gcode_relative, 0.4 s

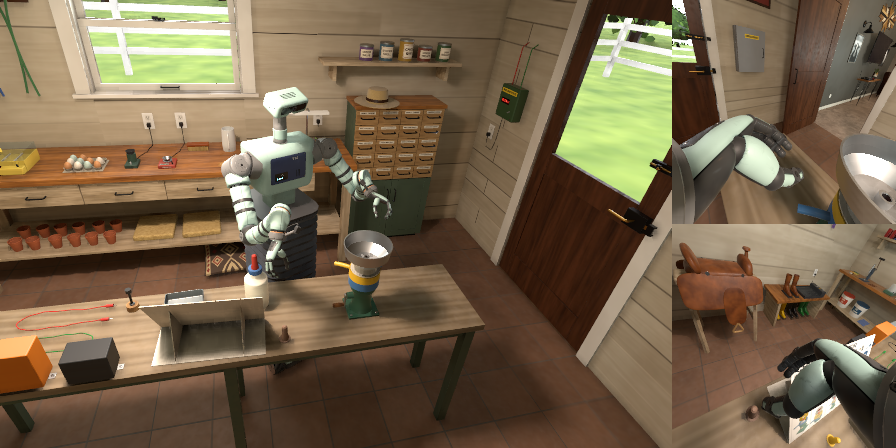R 547 -314 345, 36 23 -90, 18 -97 -17, 38, tips 12 14 104, 18 64 105, 4 64 105. L 497 218 382, 59 -50 -63, -65 -76 0, 26, tips 12 -20 104, 18 -59 105, 4 -59 105. Base. Camera 1525 -859 1274, -66 53 -54, 60 80 5

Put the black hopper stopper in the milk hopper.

T1 G91 G1 X-34.2 Y-102.5 Z-23.4 A-1.1 B-3.2 C-3.8 S38.1
T2 G91 G1 X0.4 Y-0.2 Z-0.2 A0.0 B0.0 C0.0 S25.8
